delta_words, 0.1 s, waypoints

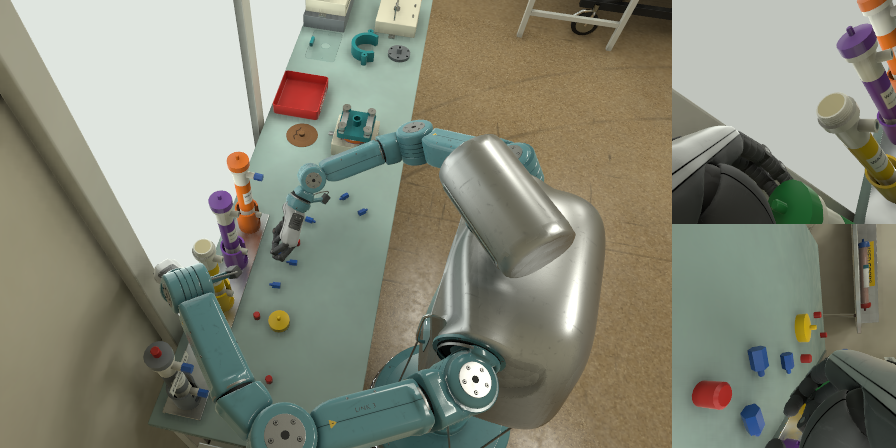R -137 1224 733, -61 79 -3, 4 0 -100, 14, tips 18 26 107, 17 67 107, 6 44 74. L -280 972 470, 0 100 -1, 70 -1 -71, 45, tips 16 -16 124, 21 -76 125, 4 -76 125. Base. Camera 1254, 2 83 55, 100 -3 0

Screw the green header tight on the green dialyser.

R right 0 tipright 1 open 1t500500500i500499500m500500500 L down 1 cw 24 close 14t500476495i499516497m500507498 B500500500
